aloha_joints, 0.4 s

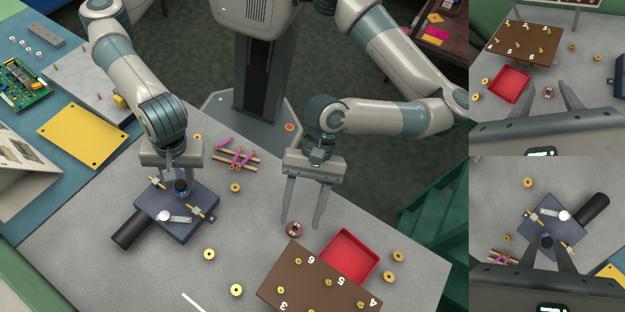R joints 92 -4 -86 58 -91 94 -144, 686 107 88, 0 0 -100, 44 -90 0, 40. L joints 61 63 -55 123 -131 90 67, 634 402 80, 56 16 -81, 28 -96 0, 62. Torso joints 572. Base. Camera 956 373 797, -48 -22 -85, -45 89 3
[1.059, 1.100, -0.965, 2.145, -2.279, 1.575, 1.169, 0.48, 1.605, -0.071, -1.501, 1.013, -1.581, 1.641, -2.508, 0.31, 0.572, 0.000, 0.000, 0.000]

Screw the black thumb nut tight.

[1.058, 1.100, -0.965, 2.145, -2.279, 1.574, 1.169, 0.48, 1.606, -0.073, -1.504, 1.007, -1.578, 1.641, -2.687, 0.00, 0.572, 0.000, 0.000, 0.000]
